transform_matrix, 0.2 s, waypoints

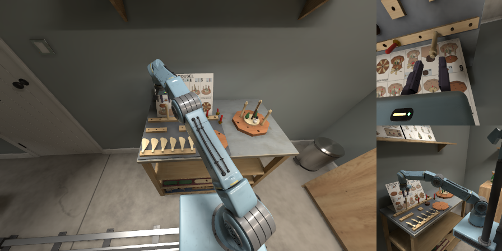R 680 309 187, 0 0 -100, 0 100 0, 33. Base. Camera 19 181 661, 68 -3 -73, -5 -100 0
matrix: -1.000 0.000 0.000 0.680 0.000 1.000 -0.003 0.309 0.000 -0.003 -1.000 0.187; gripper: 0.033
base: 0.000 0.000 0.000

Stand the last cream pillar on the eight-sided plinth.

matrix: -1.000 0.000 -0.009 0.680 0.000 1.000 -0.004 0.307 0.009 -0.004 -1.000 0.169
